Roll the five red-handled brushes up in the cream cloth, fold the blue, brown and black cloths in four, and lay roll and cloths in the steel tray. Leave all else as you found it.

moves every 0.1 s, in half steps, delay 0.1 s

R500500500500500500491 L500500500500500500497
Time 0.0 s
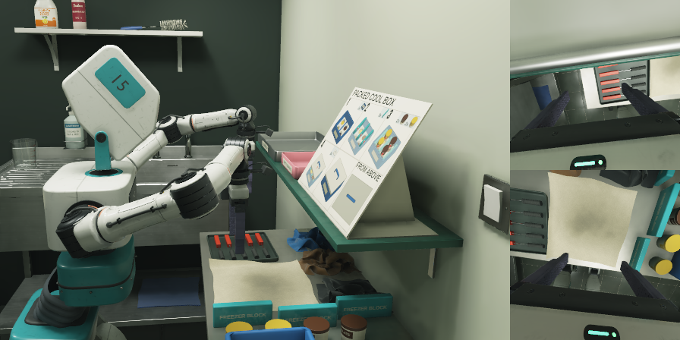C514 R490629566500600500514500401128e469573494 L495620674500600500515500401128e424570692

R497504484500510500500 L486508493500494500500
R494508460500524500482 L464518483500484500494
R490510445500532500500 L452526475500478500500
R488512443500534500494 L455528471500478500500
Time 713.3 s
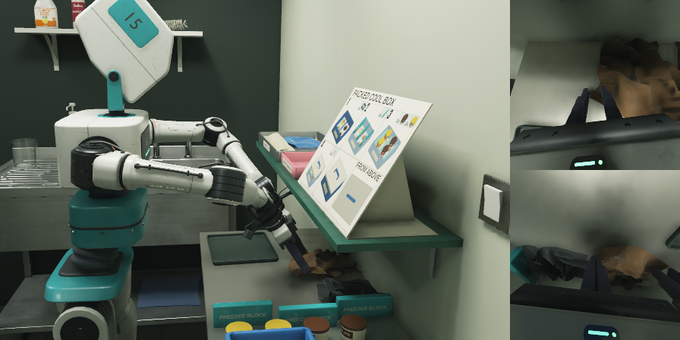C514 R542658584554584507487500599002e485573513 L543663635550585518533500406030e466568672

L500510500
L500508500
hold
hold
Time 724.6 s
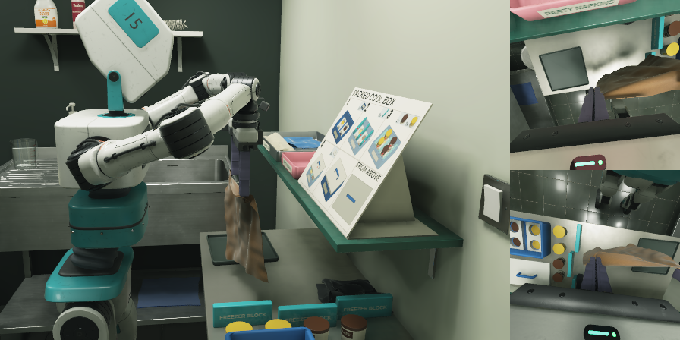C514 R495588547500600501487499599002e468537479 L488588601500600499512499401002e458529670

hold
hold
hold
hold
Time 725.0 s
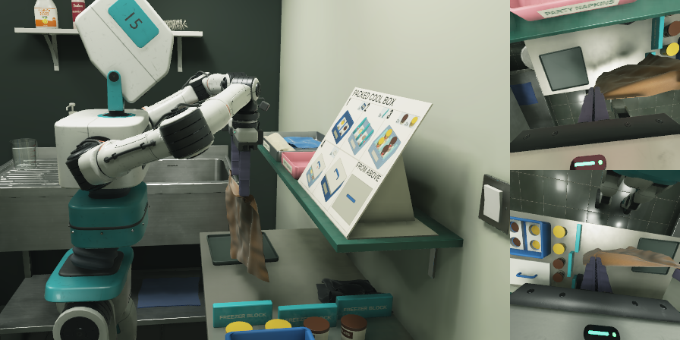C514 R495588547500600501487499599002e468537479 L488588601500600499512499401002e458529670

hold
hold
hold
hold
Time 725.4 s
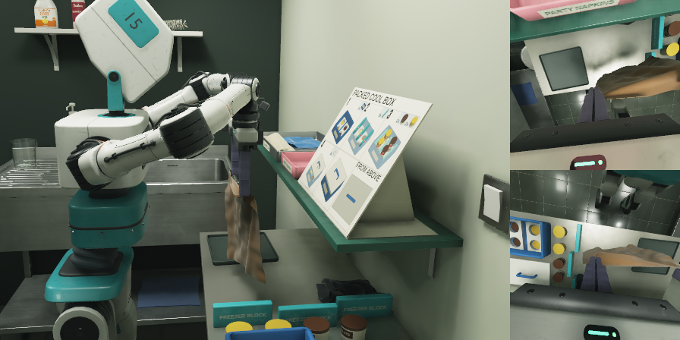C514 R495588547500600501487499599002e468537479 L488588601500600499512499401002e458529670

hold
hold
hold
hold
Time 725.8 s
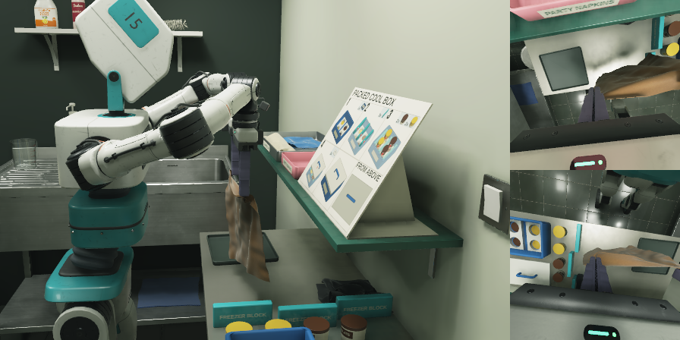C514 R495588547500600501487499599002e468537479 L488588601500600499512499401002e458529670

hold
hold
hold
hold
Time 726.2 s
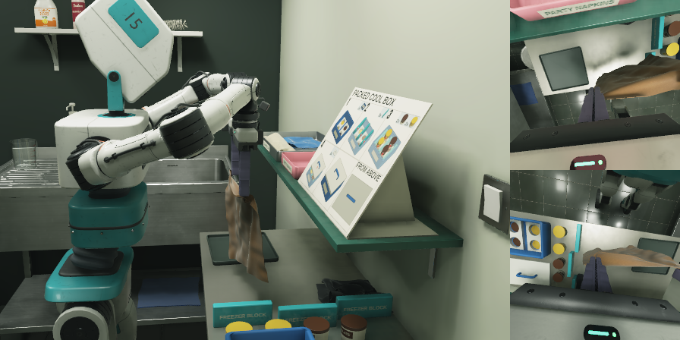C514 R495588547500600501487499599002e468537479 L488588601500600499512499401002e458529670

hold
hold
hold
R481508496498502511500 L481502498500500510500
R458514493496502521500 L458502494498500521500
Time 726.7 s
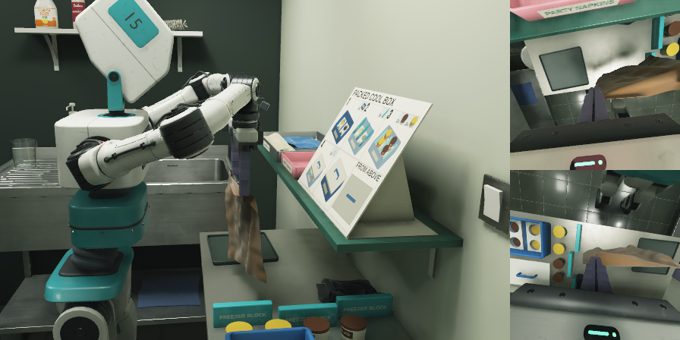C514 R494588547499600500487499599002e468537479 L487588601499600499512499401002e458529670

R443518490495500524500 L443500490497500525500
R434520489495500526500 L434500489498500527500e504504497
R433522492497500525500 L432502490499500527500
R435526491497500525500e498510492 L437502491499500525500
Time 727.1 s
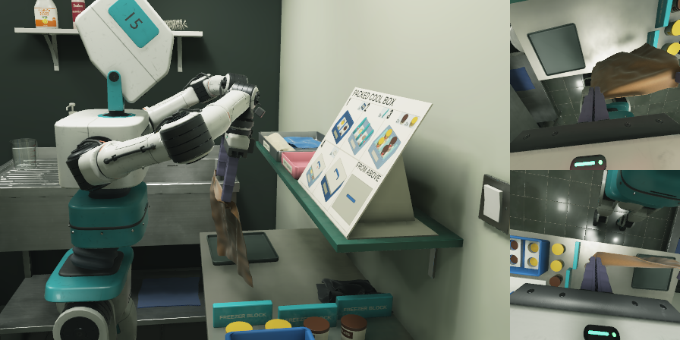C514 R481592545481598498487500599002e468539478 L474588598481598497513500401002e459530669

R441528492496500521500 L441506492498500521500
R446528495497500517500 L446508495497500517500
R446532495497500515500 L446516495497500515500
R448536495497500515500 L448524495497500515500
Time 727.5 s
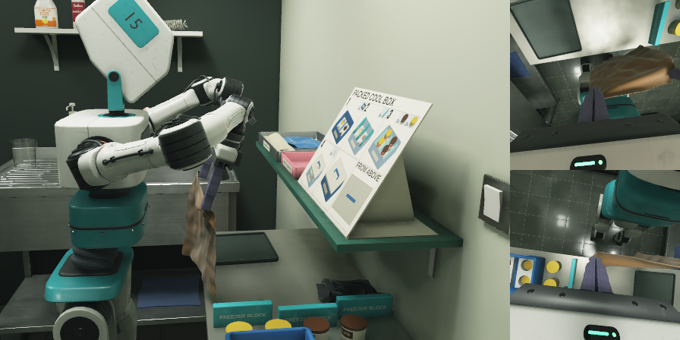C514 R468598544468595496487499599002e467542475 L462590596468595496513500401002e460532670

R452540496497500515500 L452528496499500516500
R460540496497500515500 L460532496499500516500e507518503
R471542496497500515500 L471536498499500515500
R479544496497500513500 L480536500499500513500
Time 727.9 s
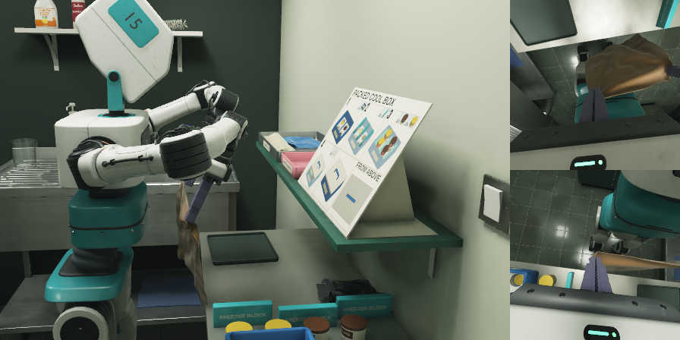C514 R458607543456590495487500599002e468548474 L451597595457590494513500401002e462537671

R489546498 L490538500498500509500
R498550498 L498542500
R500554498500500500500 L500548502
R502558500 L500554502
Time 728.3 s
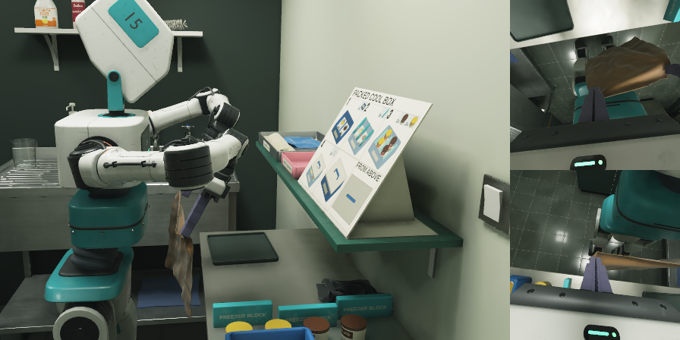C514 R456616543453588494487500599002e469552474 L450605594453588493513499401002e463542672

R502562500 L500558502
R502564500e507520505 L500562502e507524496
R502564498 L500564502
R502562498 L500564502
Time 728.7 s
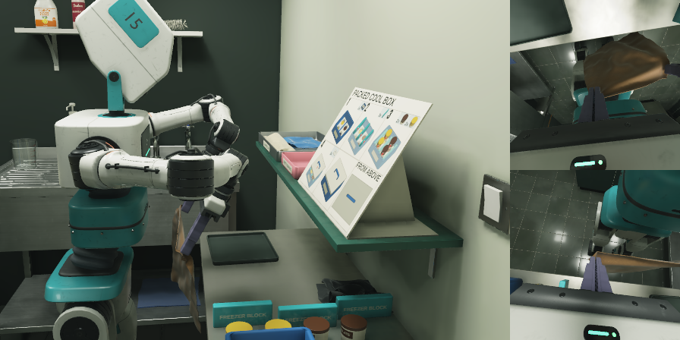C514 R456630543453588495488499599002e470558474 L450619594453588493513499401002e465549672

R502562498 L500562502
R502558498 L502558502
R502552500 L503552504
R502548500 L500548502
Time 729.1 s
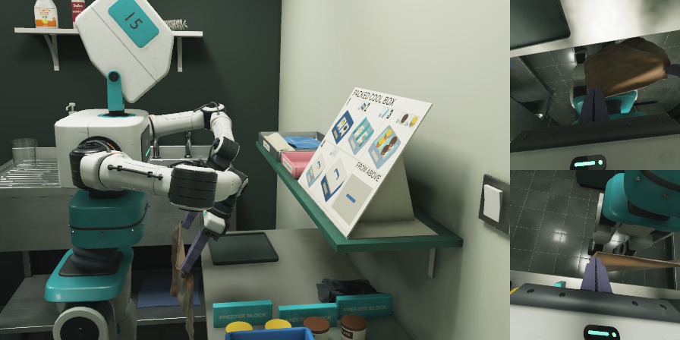C514 R456640543453588495488499599002e471563475 L450630594453588493513499401002e466554671

R502540498 L500540502e505514493
R502530498 L502530502
R504518497 L503516504
L500506502
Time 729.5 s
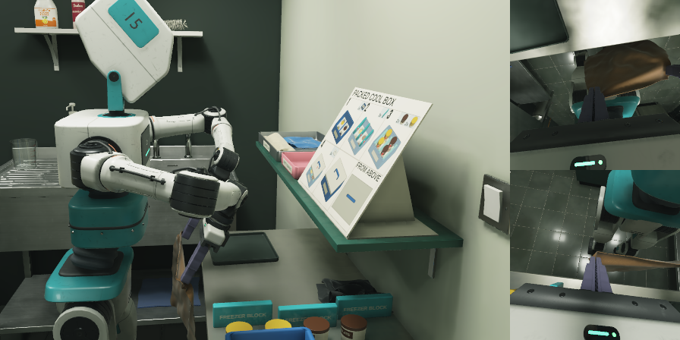C514 R456647543453588495488499599002e472567476 L450637594453588493513499401002e467558670

L500502502
hold
hold
hold
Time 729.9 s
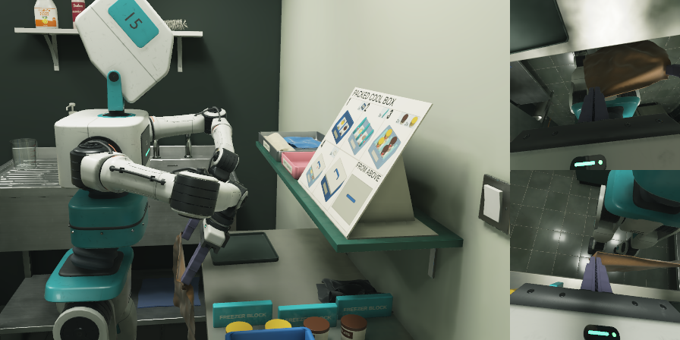C514 R456647543453588495488499599002e472567476 L450637594454588493513499401002e467558670

hold
hold
hold
hold
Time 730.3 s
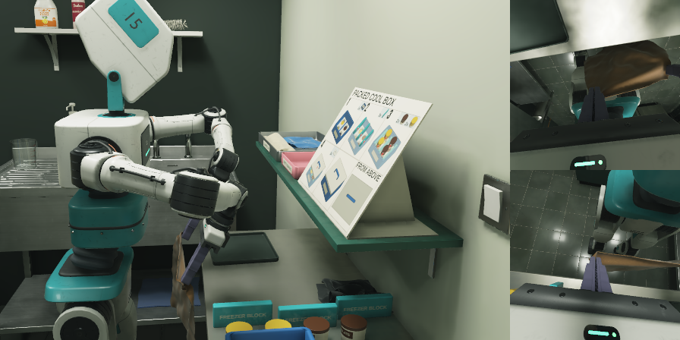C514 R456647543453588495488499599002e472567476 L450637594454588493513499401002e467558670

hold
hold
hold
hold
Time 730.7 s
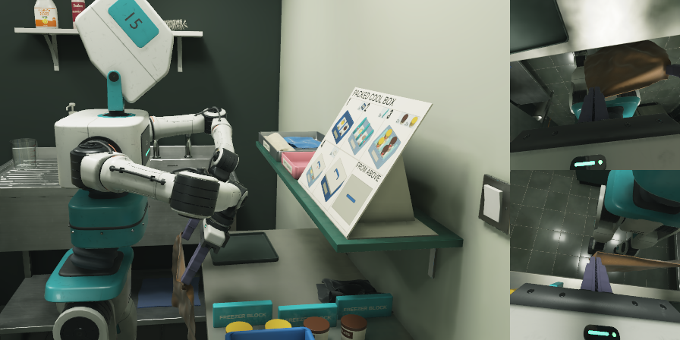C514 R456647543453588495488499599002e472567476 L450637594454588493513499401002e467558670

hold
R513504501499500496500 L515502505502502498500
R525504503498500492500 L530504506503502493500
R535504503500498490500 L540504506502500491500
R542504504500498490500 L546504507502500489500
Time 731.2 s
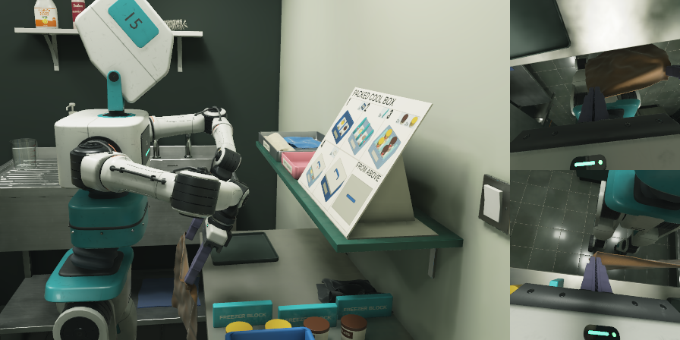C514 R459648543456590495488500599002e472567476 L453637595456590494513500401002e467558670

R546504505500500490500 L553504509502500489500
R548504504500500490500 L557504509502500489500
R550504504500500490500 L559504508502500489500
R550504504499500488500 L557504509502502489500e502490491
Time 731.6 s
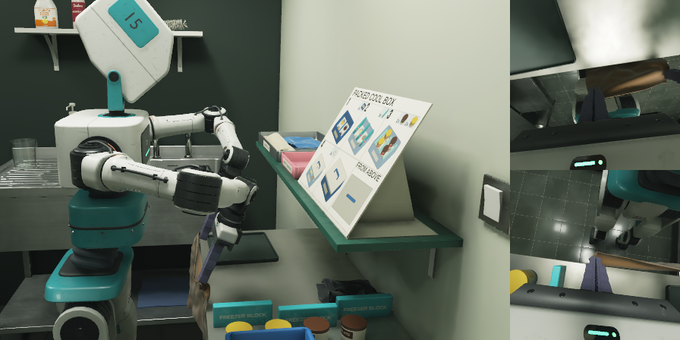C514 R470648545463593496487499599002e473566478 L466638596463593495513500401002e467557669

R548504504499500488500 L555502509502502489500
R546502505500500490500e506490511 L553502509502500489500
R542502506501500487500e506488507 L551504510501500487500
R542502504501500484500 L549504508503500483500
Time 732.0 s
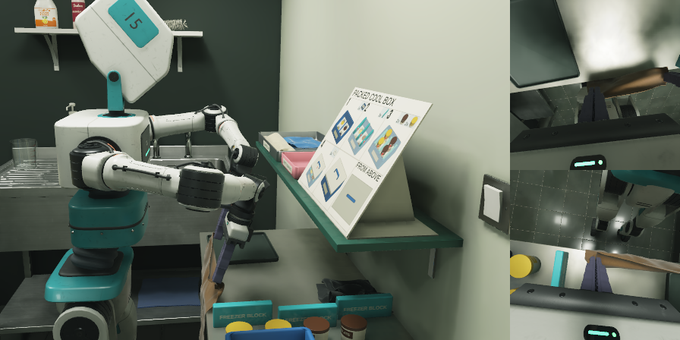C514 R478648546469595497488500599002e474565480 L475638598469595496513500401002e468556668

R539500502500500482500 L548504506503500483500
R538500504502500481500 L549502508503500483500
R538500504502500481500 L549502508502500481500
R539498502501500484500 L546502507502500481500
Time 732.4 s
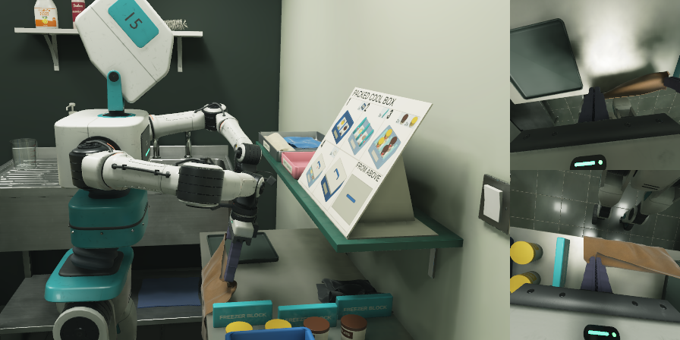C514 R486648547481598498488499599002e474563480 L485639599481598497513500401002e468554667

R537498502501500484500 L544502507503500483500
R538498504500500482500 L542502507503500483500
R535500503500500482500 L540502506502500481500
R533500503503498483500 L538502506502500481500
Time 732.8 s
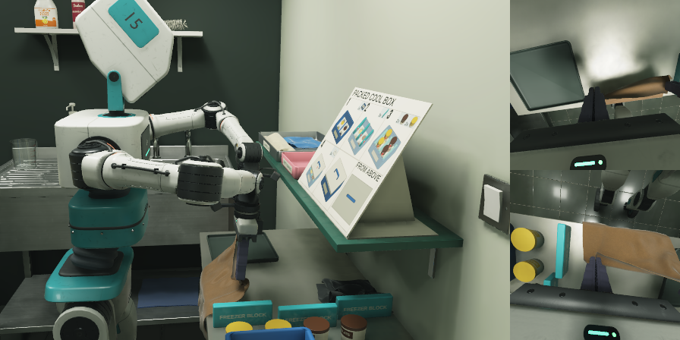C514 R494647548494600499488500599002e474562479 L494639600493600499513499401002e468553667

R535502503503498483500 L536502507503500483500
R538502504501500485500 L536504505503502485500
R537506502501500485500 L534504505503502485500e501490494
R535506503501500485500 L532502506501500485500e499488496
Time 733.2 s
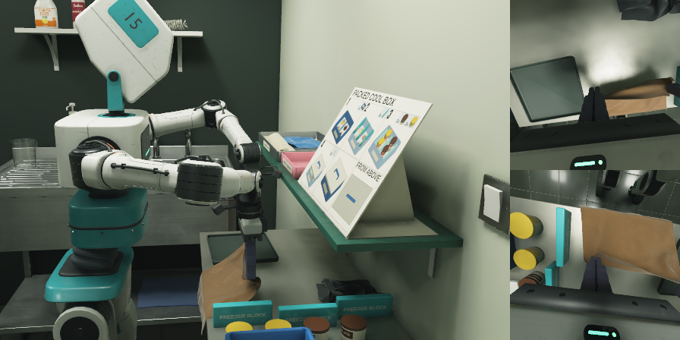C514 R501647549505600501487500599002e474561479 L502640601505600500512500401002e468552667

R533506503501500485500 L527502504501500487500
R531506504501500485500 L527502502501500487500
R525506501501500485500 L523502503503500485500
R518504500501500487500 L515502503503500485500
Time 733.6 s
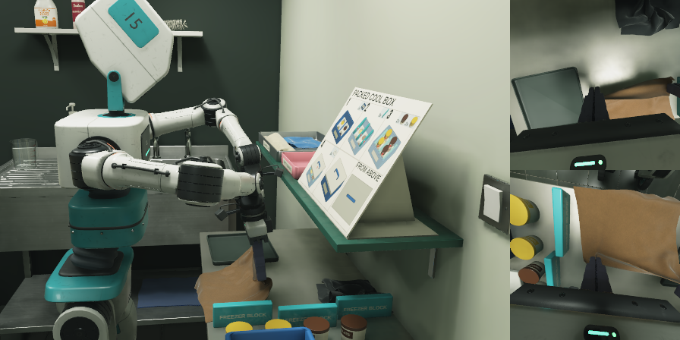C514 R508648550516599502487500599002e474562479 L508640602515599502513500401002e468550666

R510502500500500492500 L507500503
L502500502
hold
hold
